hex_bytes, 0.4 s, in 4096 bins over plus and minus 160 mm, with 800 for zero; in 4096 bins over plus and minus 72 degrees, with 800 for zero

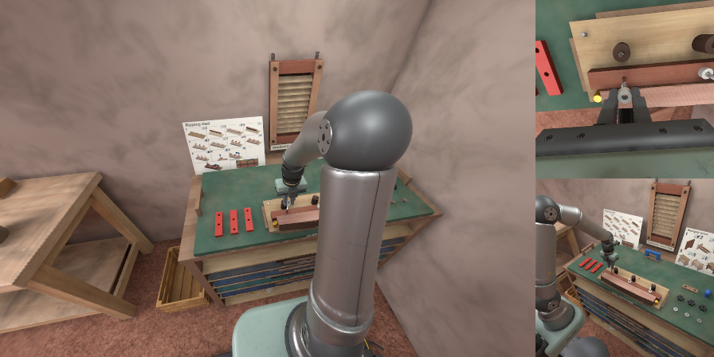R 86 576 465, 0 100 0, 98 0 18, 19. Base. Camera 719, 0 69 72, 100 0 0

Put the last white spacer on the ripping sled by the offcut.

7F97F88DC800800800FFF800800800
